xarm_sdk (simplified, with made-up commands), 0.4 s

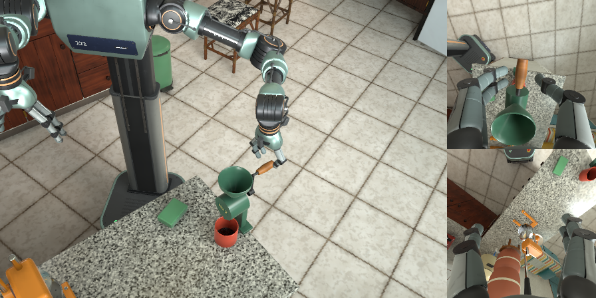R 624 3 1443, 0 0 -100, 0 100 0, 126, tips 0 -75 146, 12 74 147, -12 74 147. L 404 587 1195, -11 9 -99, 64 77 0, 44, tips 0 31 145, 12 -30 147, -12 -30 147. Camera 1259 516 2170, -67 -5 -74, -12 99 4
right.set_servo_cartesian([623.6, 3.0, 1442.5, -179.9, -0.1, 180.0])
right.set_gripper_position(850)
right.move_thumb(0.0, -74.9, 145.6)
right.move_index(11.5, 73.6, 146.7)
right.move_middle(-11.5, 73.6, 146.7)
left.set_servo_cartesian([404.0, 586.6, 1194.6, -179.8, -8.4, 139.9])
left.set_gripper_position(296)
left.move_thumb(0.0, 30.9, 145.3)
left.move_index(11.5, -30.1, 146.5)
left.move_middle(-11.5, -30.2, 146.7)

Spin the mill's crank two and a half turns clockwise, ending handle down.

right.set_servo_cartesian([623.7, 3.3, 1442.5, -179.9, -0.1, 180.0])
left.set_servo_cartesian([398.7, 590.5, 1150.7, -179.8, -8.4, 139.9])
left.set_gripper_position(230)
left.move_thumb(0.0, 26.4, 145.3)
left.move_index(11.5, -25.6, 146.5)
left.move_middle(-11.5, -25.7, 146.7)
